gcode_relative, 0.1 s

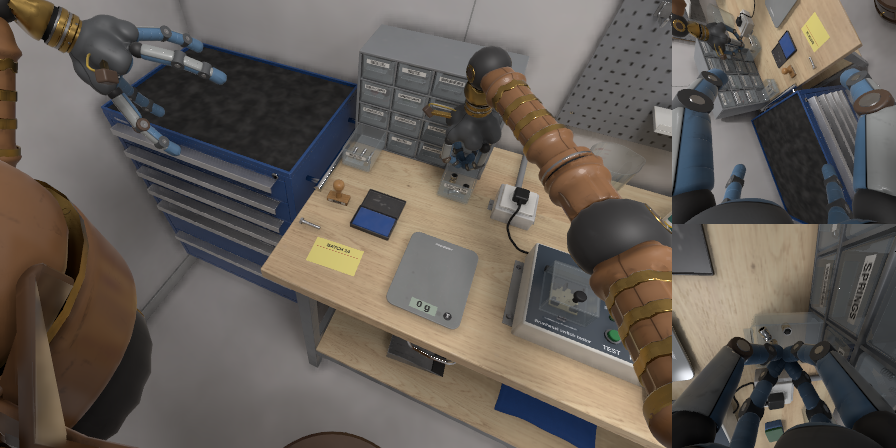R 895 40 992, 15 -6 -99, 70 -70 15, 8, tips 0 -14 175, 9 -1 174, 0 13 174, -9 -1 175. L 538 561 1256, 50 -46 -73, -87 -30 -40, 195, tips 0 110 179, 110 0 179, 0 -110 179, -110 0 179. Camera 105 37 1668, 54 26 -80, 43 -90 0

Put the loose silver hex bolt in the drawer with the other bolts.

T1 G91 G1 X1.5 Y-2.5 Z-1.7 A-0.3 B0.3 C-0.5 S15.9
T1 M100 (thumb) 0.0 4.0 0.1
T1 M100 (index) -3.2 0.1 0.9
T1 M100 (middle) 0.0 -3.0 0.0
T1 M100 (ring) 4.0 0.1 0.0
